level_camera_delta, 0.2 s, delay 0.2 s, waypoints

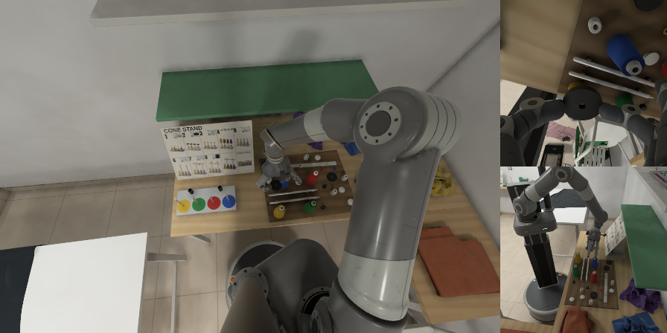R 117 812 303, 12 96 -25, 91 -1 41, 41, tips 0 -35 158, 30 102 174, 0 30 160, -30 102 174. Base. Head 59 64. Camera 977, 0 90 44, 100 0 0

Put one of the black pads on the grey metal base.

R444502492499477501485t500512495i500498501m500482493r500498501 B500500500 E499500
